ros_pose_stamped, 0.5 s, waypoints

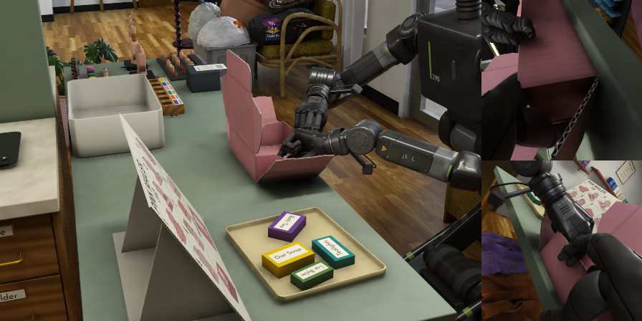R 494 23 43, 26 40 -88, 48 74 47, 71, tips 15 4 125, 23 90 125, 7 89 125, -10 40 66, -21 39 60. L 621 127 37, 85 -5 -52, -2 99 -12, 0, tips 13 -41 124, 24 -52 126, 5 -54 125, -10 -43 56, -22 -42 51. Base. Camera 1069 1411 636, -24 -89 -39, -96 27 -3
right_pose: {position: {x: 0.4936, y: 0.0229, z: 0.0435}, orientation: {x: 0.278, y: 0.929, z: 0.234, w: 0.071}}
right_gripper: {position: 0.0709}
right_thumb: {thumb_x: 0.0147, thumb_y: 0.0038, thumb_z: 0.1247}
right_index: {index_x: 0.0235, index_y: 0.0900, index_z: 0.1252}
right_middle: {middle_x: 0.0065, middle_y: 0.0894, middle_z: 0.1249}
right_ring: {ring_x: -0.0103, ring_y: 0.0403, ring_z: 0.0661}
right_little: {little_x: -0.0211, little_y: 0.0391, little_z: 0.0596}
left_pose: {position: {x: 0.6211, y: 0.1266, z: 0.0372}, orientation: {x: -0.037, y: 0.870, z: -0.049, w: 0.489}}
left_gripper: {position: 0.0000}
left_thumb: {thumb_x: 0.0128, thumb_y: -0.0411, thumb_z: 0.1243}
left_index: {index_x: 0.0242, index_y: -0.0521, index_z: 0.1256}
left_middle: {middle_x: 0.0049, middle_y: -0.0542, middle_z: 0.1251}
left_ring: {ring_x: -0.0103, ring_y: -0.0427, ring_z: 0.0560}
left_little: {little_x: -0.0217, little_y: -0.0418, little_z: 0.0513}
base: {forward: 0.0000, left: 0.0000, turn_left: 0.000}

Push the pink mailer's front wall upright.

right_pose: {position: {x: 0.4811, y: -0.0054, z: 0.0918}, orientation: {x: 0.256, y: 0.938, z: 0.226, w: 0.062}}
right_gripper: {position: 0.0362}
right_thumb: {thumb_x: 0.0148, thumb_y: 0.0218, thumb_z: 0.1240}
right_index: {index_x: 0.0235, index_y: 0.0696, index_z: 0.1253}
right_middle: {middle_x: 0.0063, middle_y: 0.0705, middle_z: 0.1249}
right_ring: {ring_x: -0.0105, ring_y: 0.0406, ring_z: 0.0660}
right_little: {little_x: -0.0207, little_y: 0.0390, little_z: 0.0596}
left_pose: {position: {x: 0.6203, y: 0.1277, z: 0.0202}, orientation: {x: -0.032, y: 0.856, z: -0.042, w: 0.514}}
left_thumb: {thumb_x: 0.0164, thumb_y: -0.0569, thumb_z: 0.1184}
left_index: {index_x: 0.0215, index_y: -0.0434, index_z: 0.1228}
left_middle: {middle_x: 0.0055, middle_y: -0.0483, middle_z: 0.1221}
left_ring: {ring_x: -0.0105, ring_y: -0.0430, ring_z: 0.0558}
left_little: {little_x: -0.0213, little_y: -0.0418, little_z: 0.0513}
base: {forward: 0.0001, left: -0.0002, turn_left: 0.000}
